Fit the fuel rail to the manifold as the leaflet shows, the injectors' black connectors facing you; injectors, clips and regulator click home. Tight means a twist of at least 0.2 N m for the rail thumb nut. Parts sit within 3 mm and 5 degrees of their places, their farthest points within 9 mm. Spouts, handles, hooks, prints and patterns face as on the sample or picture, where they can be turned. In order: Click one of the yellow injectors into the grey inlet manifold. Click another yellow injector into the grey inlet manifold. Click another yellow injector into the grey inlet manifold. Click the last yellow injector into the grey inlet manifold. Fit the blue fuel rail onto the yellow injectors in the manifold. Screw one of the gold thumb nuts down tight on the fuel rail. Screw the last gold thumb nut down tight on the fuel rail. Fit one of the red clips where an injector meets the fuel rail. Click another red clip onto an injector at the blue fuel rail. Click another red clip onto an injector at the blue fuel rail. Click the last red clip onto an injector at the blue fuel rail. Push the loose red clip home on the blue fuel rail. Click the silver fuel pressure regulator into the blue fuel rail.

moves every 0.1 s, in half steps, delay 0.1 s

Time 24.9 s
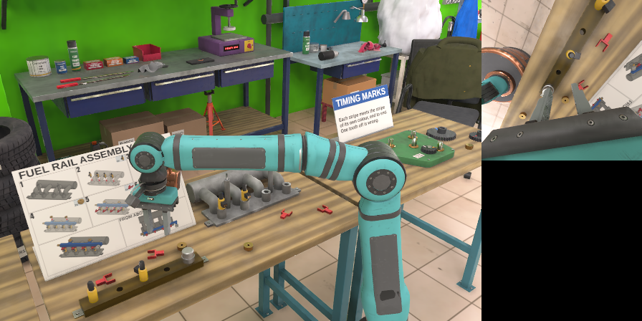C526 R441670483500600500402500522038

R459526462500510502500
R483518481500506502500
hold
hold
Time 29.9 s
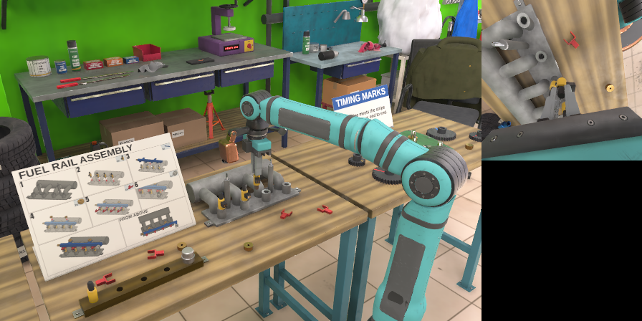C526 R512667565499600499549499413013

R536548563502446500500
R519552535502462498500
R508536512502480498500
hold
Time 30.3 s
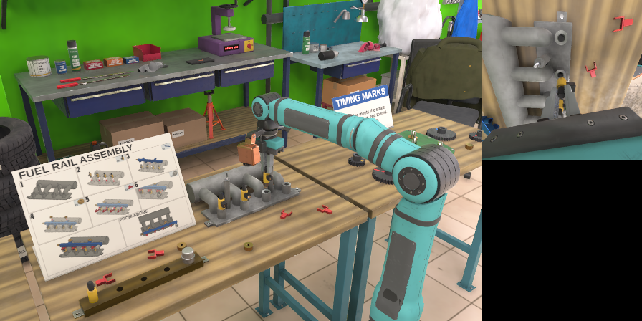C526 R520675579500600499577500436013

hold
hold
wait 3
R500500498
hold
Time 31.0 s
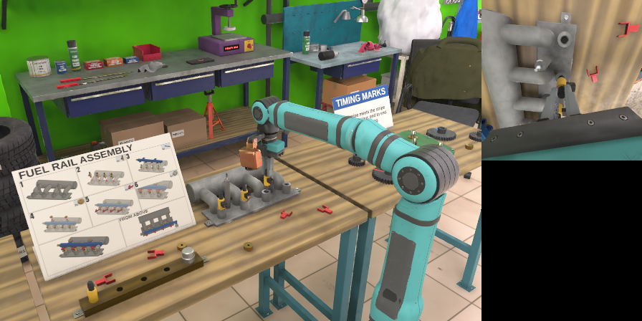C526 R520677579500600500579500439013

hold
hold
R500502498500496500500
R498508498500494500500
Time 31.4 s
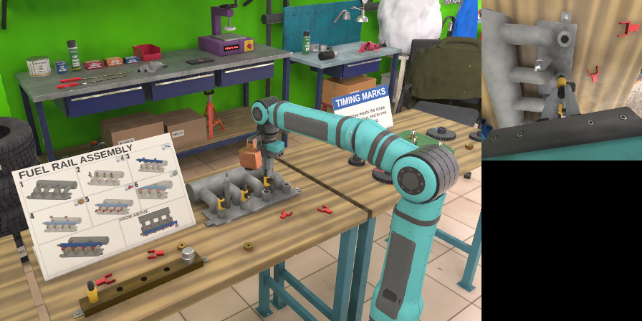C526 R520677579500600500579500439013

R498518498
R500526498
R500532498
R500534498
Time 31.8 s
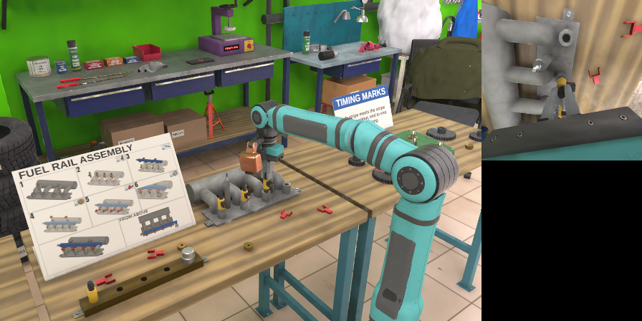C526 R520681579500600500581500441013

R502534498
R502532498
R500530498500500500500
hold
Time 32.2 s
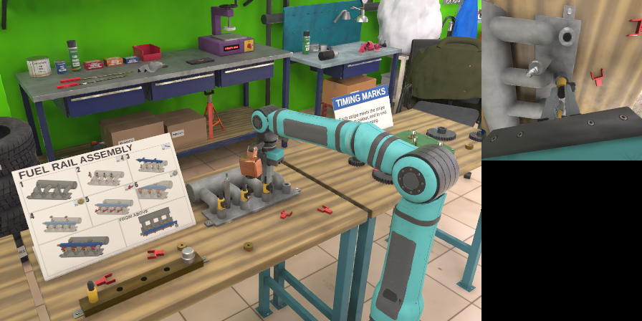C526 R520684579500600500581501441013

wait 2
R502514498
R502502498
R502496498
R502492498
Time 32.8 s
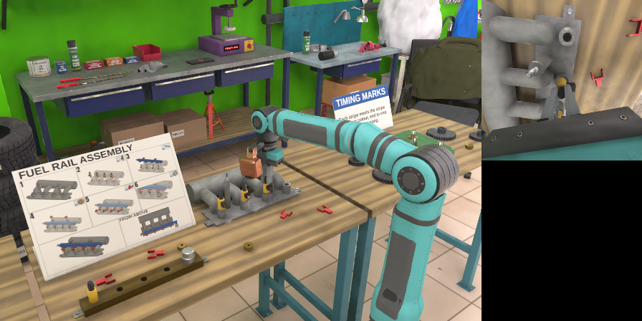C526 R520685579500600500581500441013

R502490498
hold
hold
R500490498500500500525
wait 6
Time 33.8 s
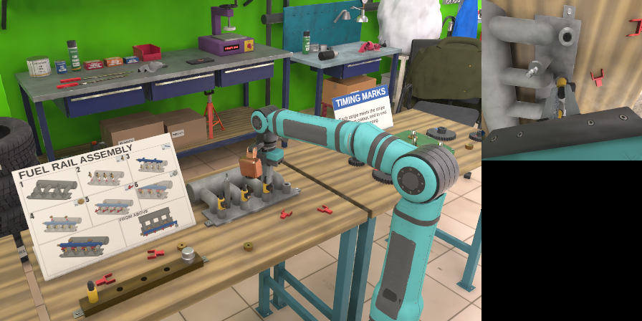C526 R520684579500600500581500441019

hold
hold
hold
R496476492
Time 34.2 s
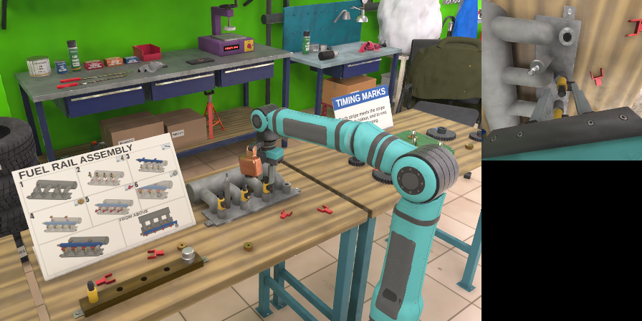C526 R520683579500600500581500441038

R489452484
R466436459
R441442434
R417458409
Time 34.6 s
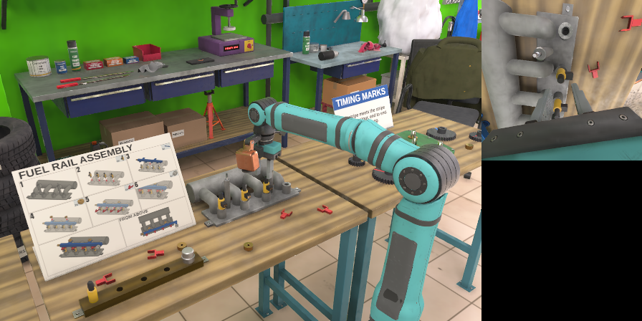C526 R516676575500600500580500441038

R404474394
R398486386
R396494386
R396496386
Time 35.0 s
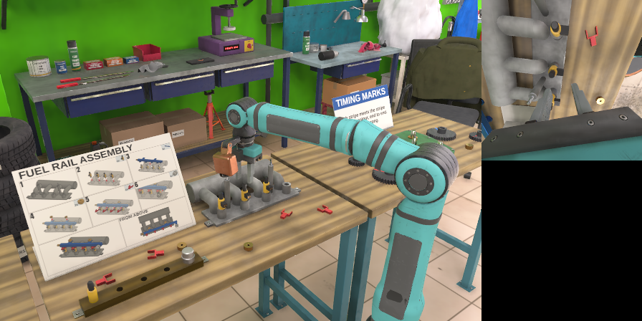C526 R498671556501600501580500441038

R394496386
R394496384
R394498384498502502500
R396496386
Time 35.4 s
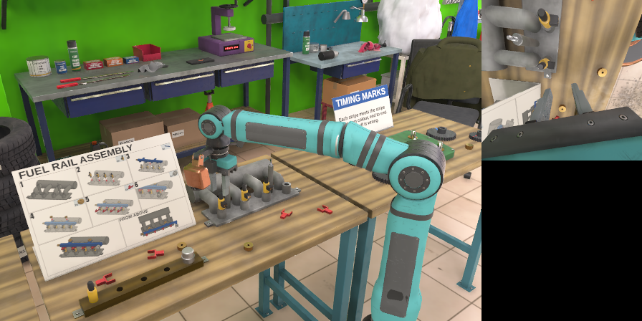C526 R479671536501600501580500441038

R396496386
R394496386
R394496384
R396496386
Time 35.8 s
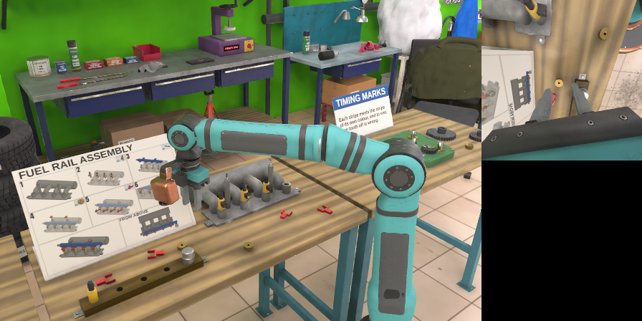C526 R459670515500600501580500440038

R396496386
R396496386
R396496386
R396496386
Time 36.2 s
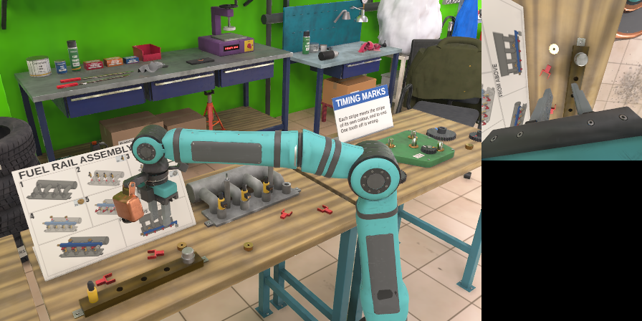C526 R440669495500600500580500440038

R396496386
R396498386
R396498388
R400504392
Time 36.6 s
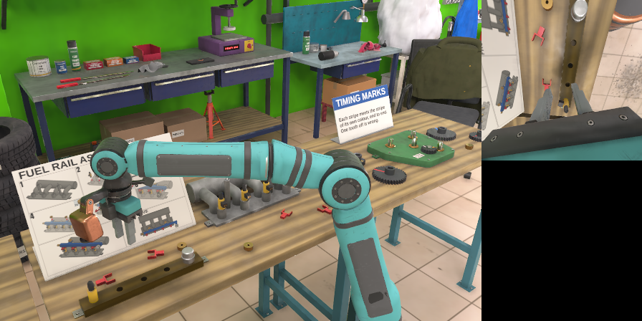C526 R418669472500600500580500440038

R410510400
R433522423
R456528450
R481522477
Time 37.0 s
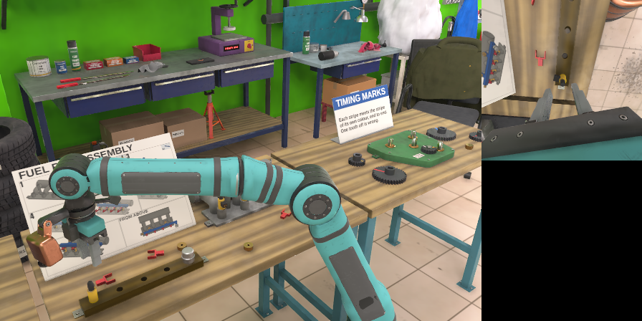C526 R405672457500600500580500440038

R494508492
hold
hold
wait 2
R504496502
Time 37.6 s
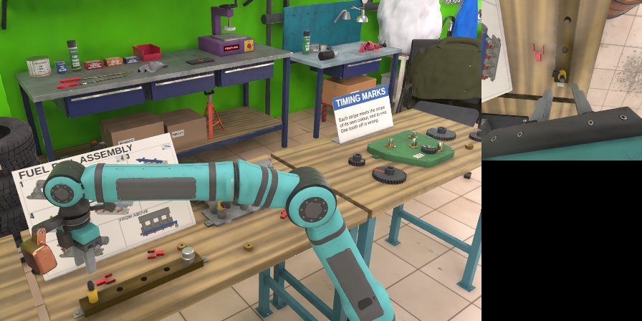C526 R403674456500600500580500440038

hold
hold
hold
R504520498
R504544498500502500500
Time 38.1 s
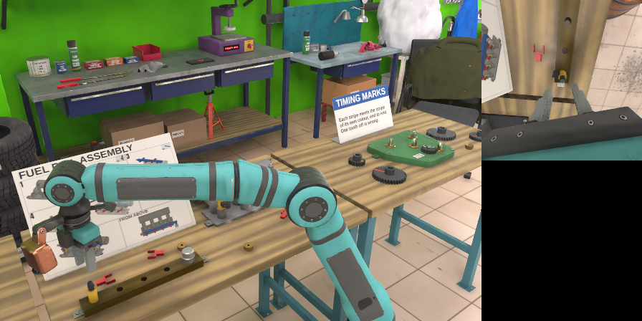C526 R403674456500600500580500440038

R504564498
R504566498
R504558498
R504544500
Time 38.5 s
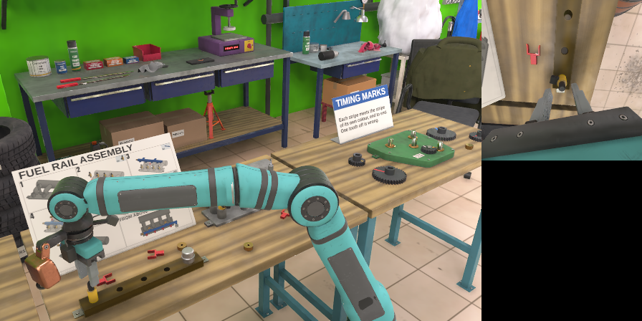C526 R404686456500600500579500439038

R504524500
hold
hold
hold
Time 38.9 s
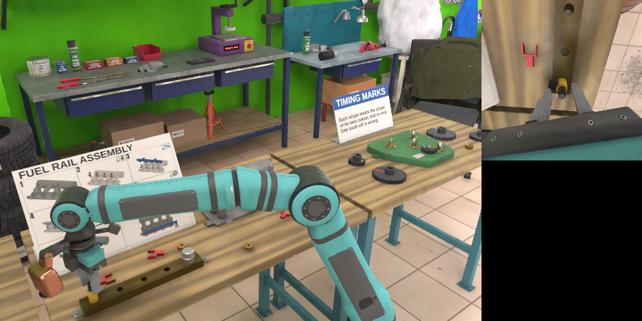C526 R404690456500600500579500439038

R502496500500500500462
hold
hold
hold
hold
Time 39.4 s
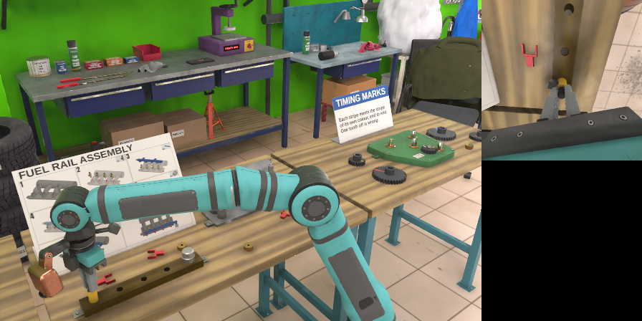C526 R404690456500600500579500439013

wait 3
R504472500
R506446502500504500500
R516424509500514500500
R531422521500528500500
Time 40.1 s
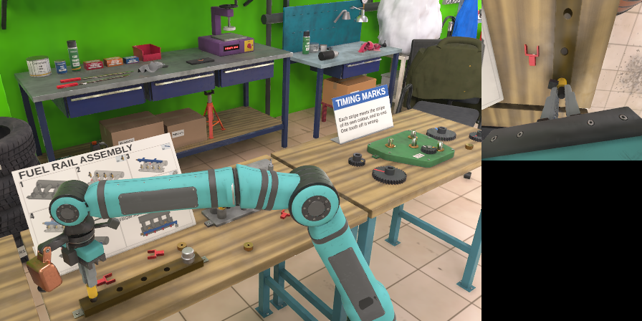C526 R404685456500600500579500438013

R560432544500544500500
R588446565500556500500
R609464582500560500500
R619478591500562500500
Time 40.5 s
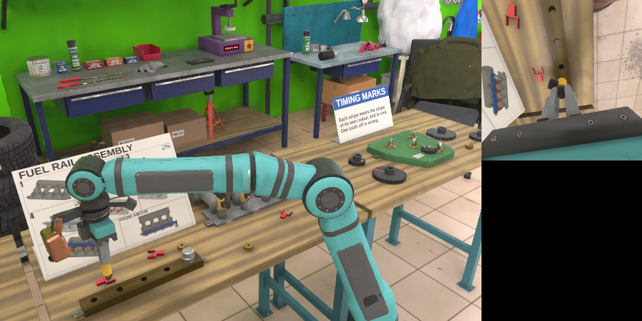C526 R415674465500600499558499418013

R620488593500562500500
R620490595502562500500
R620490597502562500500
R620490597502562500500
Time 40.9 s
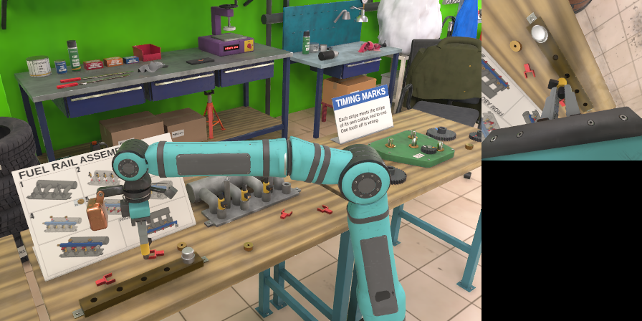C526 R437672482500600499522499402013

R618492599500562500500
R616492599500562498500
R614490600502562498500
R614490602502562498500
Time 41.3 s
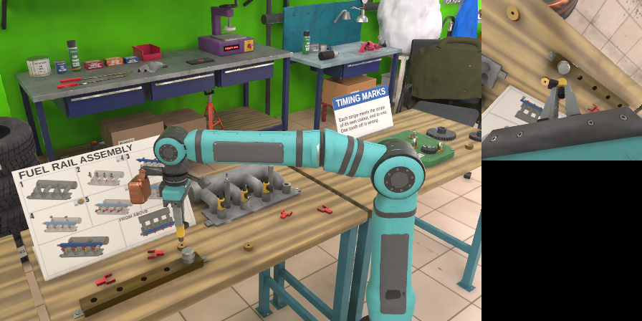C526 R458671500500600499482499402013

R614490604502562500500
R612490606502562500500
R610490608502562498500
R608490608502560498500
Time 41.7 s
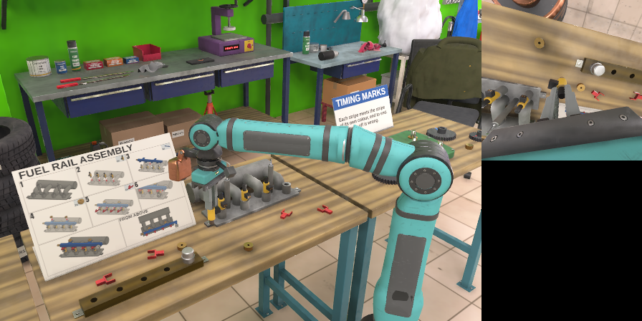C526 R478669518499600499445499416013

R608492612502560498500
R606492612502562498500
R602490616502562498500
R600490618502562498500
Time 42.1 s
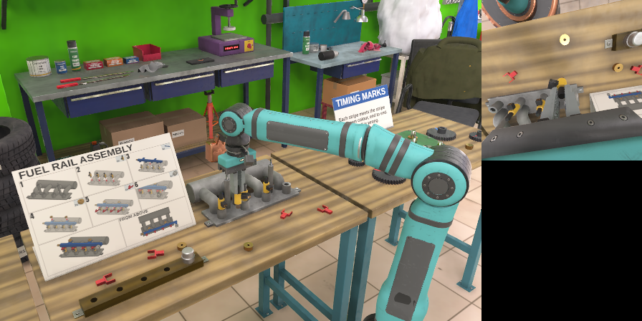C526 R498668539500600499417499444013

R597490620502562498500
R595492622502562498500
R593492624502562498500
R593492624502562498500
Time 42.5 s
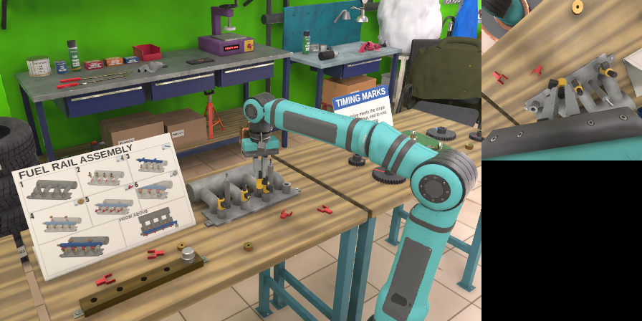C526 R515667560499600499402499480013

R593496624502562498500
R591502620502562498500
R582520607502560498500
R569538589502554498500
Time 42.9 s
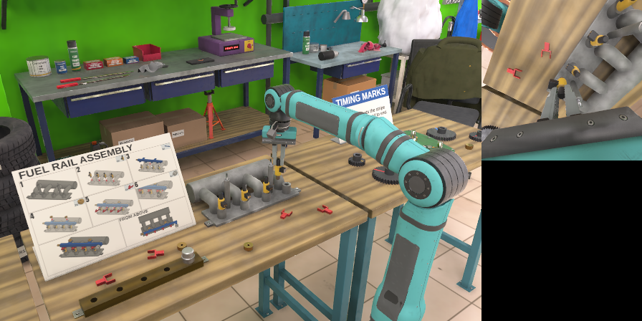C526 R532667582499600499402500520013

R546548560502542498500
R525550533500528498500
R508534512500516498500
R502516504
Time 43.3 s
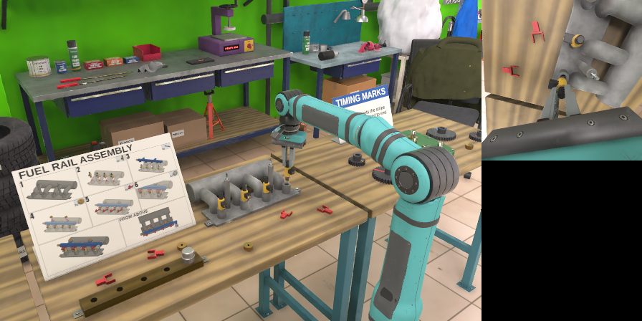C526 R540676592500600499410500544013

hold
hold
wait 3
R498498496
hold
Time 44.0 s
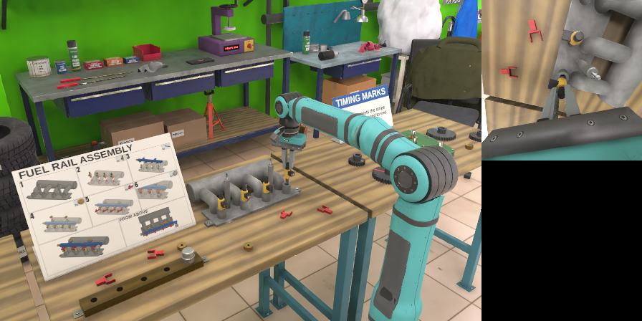C526 R540677592500600499411501545013

hold
hold
R500510498500498502500
R500526500
R500536500
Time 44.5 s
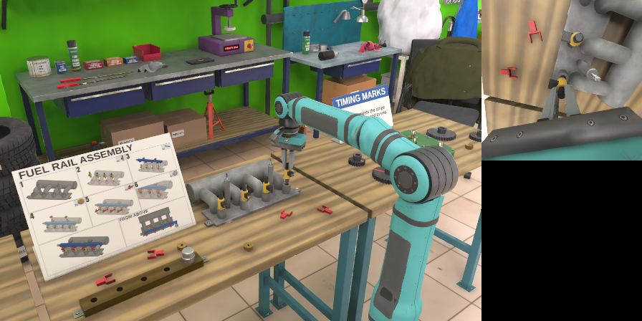C526 R539678592500600499411500545013

R500538500
R502540498
R502538498
R502532498
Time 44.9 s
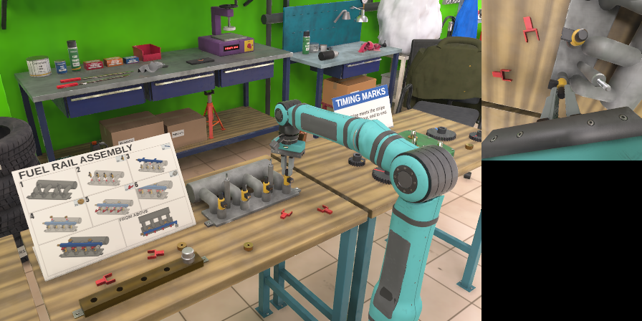C526 R539684592499600499410500545013

hold
hold
hold
R502514498
R502502498
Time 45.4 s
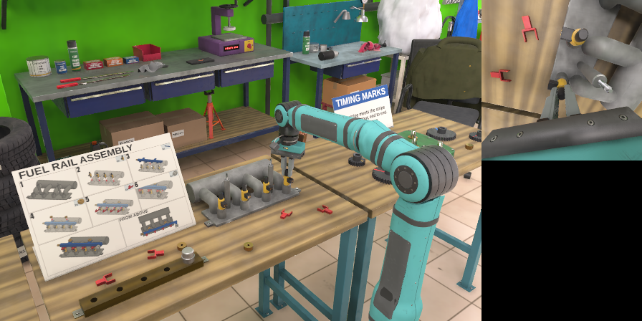C526 R539685593499600500411499545013

R502496498
R502492496
hold
hold
R502490496500500500525
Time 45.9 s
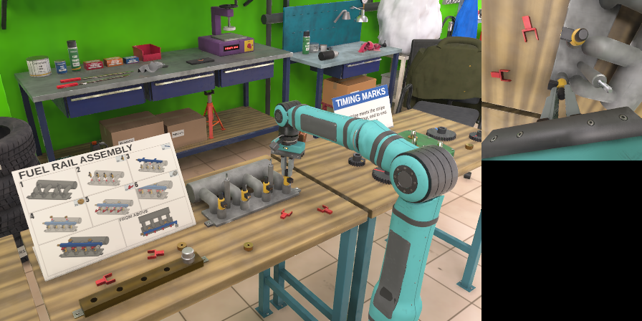C526 R539685593500600500411500545013

hold
R502492498
hold
hold
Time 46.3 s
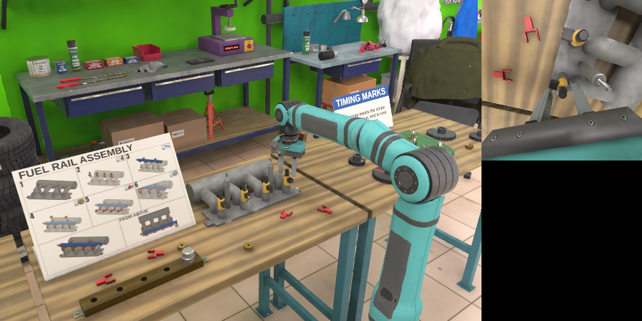C526 R539684592500600500411500545038

hold
hold
R502474498502492498500
R500446498504482498500
R492412500508468498500
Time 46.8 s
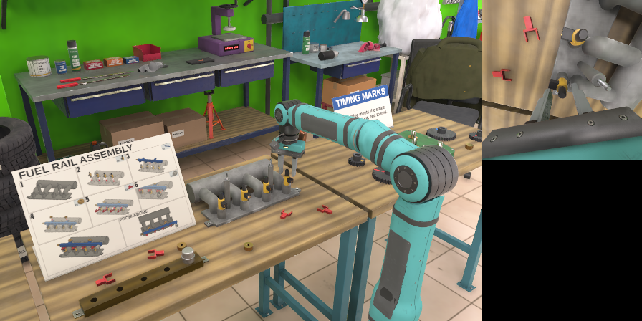C526 R539683593500600500410500544038

R480396499510454496500
R458400502514442497500
R434420501514434499500
R404452502516428501500
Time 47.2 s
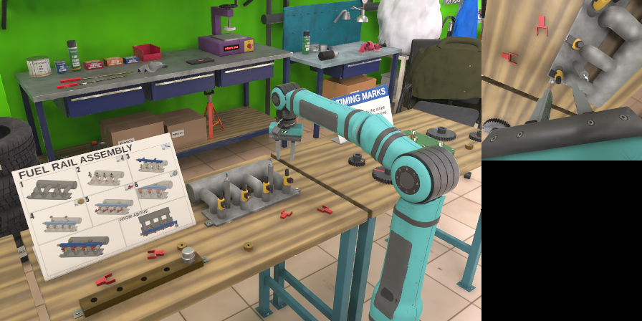C526 R536666593501600506402500519038

R382480501518424503511
R364504501518422505500
R354518500518420507500
R350526500518420509500
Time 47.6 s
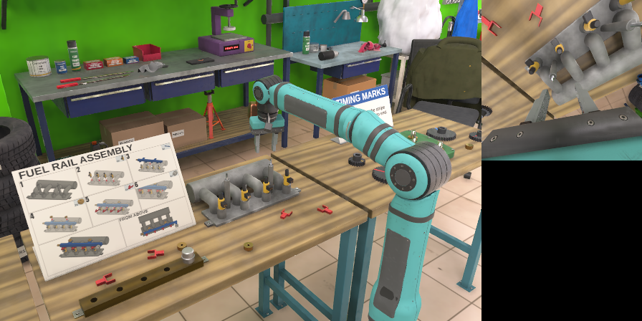C526 R516661594495599516404500472049

R348530498516422513500
R350530496513422515500
R348530496511422516500
R348528496511422518500
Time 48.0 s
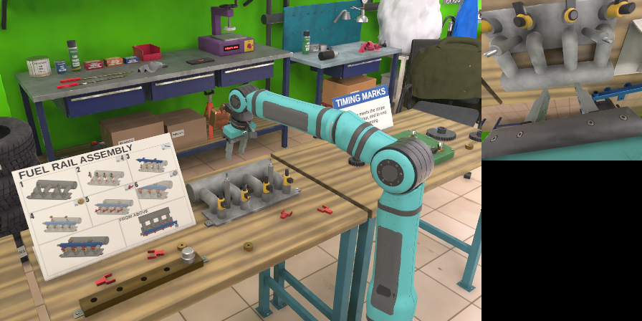C526 R488666594481596520429500429049

R348528494507422520500
R350528492505422520500
R350528490503422520500
R350528490501422520500
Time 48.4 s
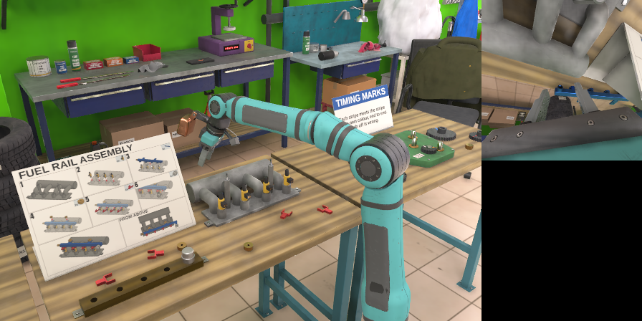C526 R461671593463592511472500404049

R352528490499422522500
R352528488495420522500
R356530488493422520500
R366534489491424518500
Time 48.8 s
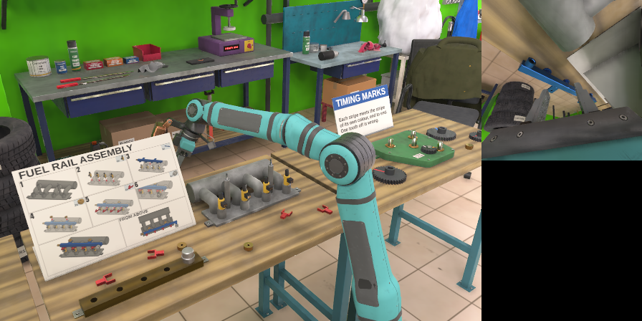C526 R434676591452587490521500402049

R382538489491430518500
R414540489491442514500
R446538492492460510500
R476524495494478506500
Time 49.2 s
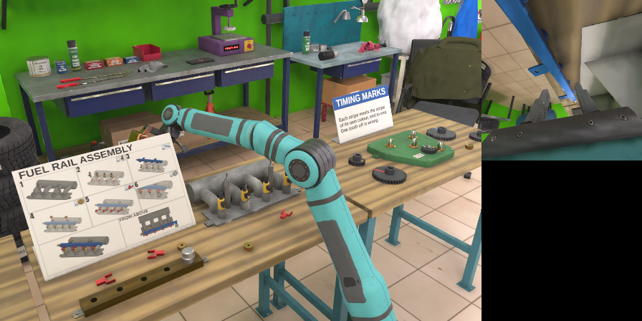C526 R411683589454582465561500421049

hold
R502500500
R504498500500500500500
hold
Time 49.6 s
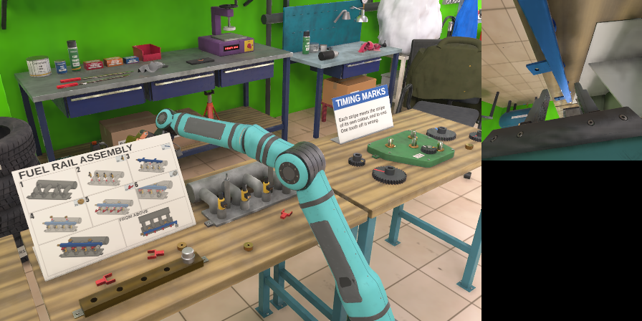C526 R408687589456580459569500427049

R500502498
R494514492
R485532483
R477546477
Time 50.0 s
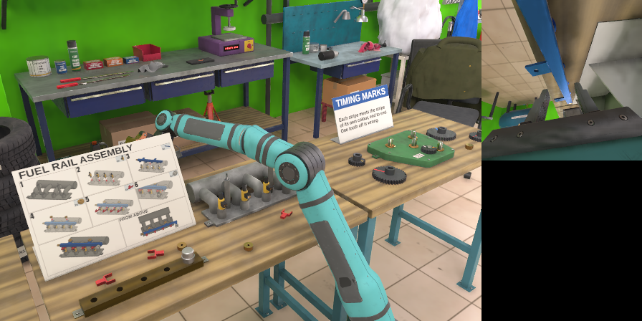C526 R407689588456580459569500427049

R475550473
R479544475
R483534479
R490518490
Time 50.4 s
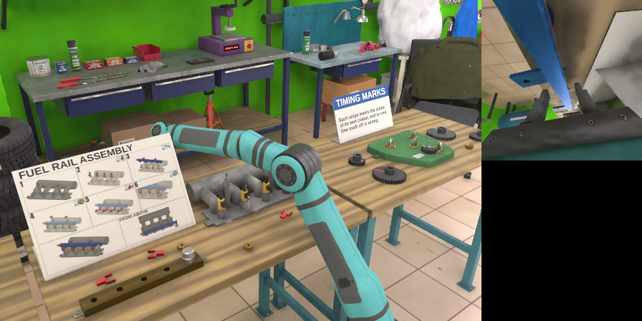C526 R402698583456580459569500427049

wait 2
R504496500500500500460
R502496500500500500460
R502496500500500500460
hold
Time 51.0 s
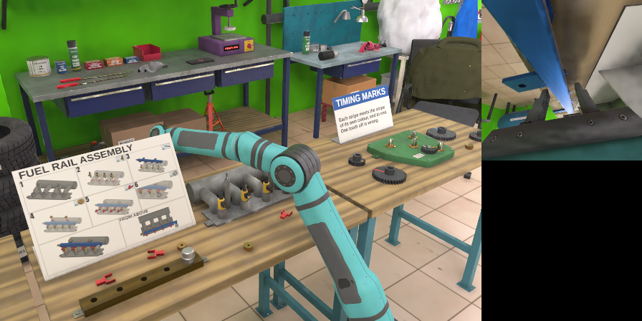C526 R401700583456580459569500427049

hold
R504498498500500500460
R504498500500500500475
hold
